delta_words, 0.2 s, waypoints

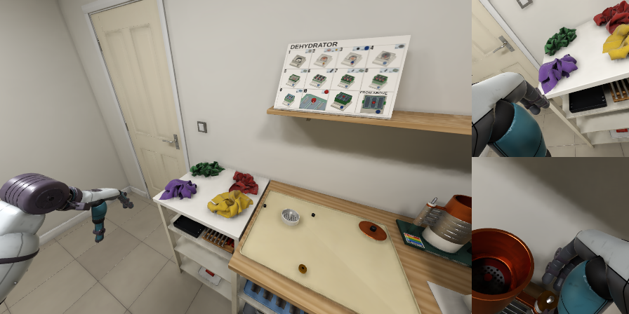R 994 459 405, 2 100 2, 49 -3 87, 37, tips 16 26 154, 34 84 154, 10 84 154. L -443 472 405, 0 100 0, -7 0 -100, 119, tips 21 14 152, 30 -130 154, 6 -130 154. Base. Camera 684, 0 47 88, 100 0 0

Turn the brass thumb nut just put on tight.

R left 18 tipaway 0 close 6t506507499i500500500m500500500 L right 0 B500500501
